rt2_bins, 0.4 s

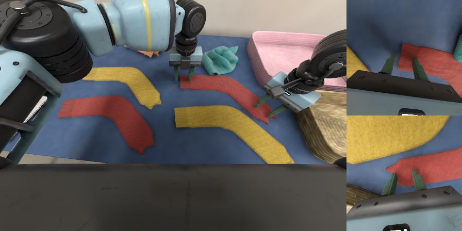R 434 -328 24, 0 1 -100, 81 59 1, 40. L 592 -41 23, -1 0 -100, -2 -100 0, 45. Base. Head 0 61. Camera 214 0 376, 48 0 -88, 0 -100 0

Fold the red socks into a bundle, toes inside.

0 128 128 122 128 128 128 162 128 128 122 128 128 128 151 128 128 128 128 128
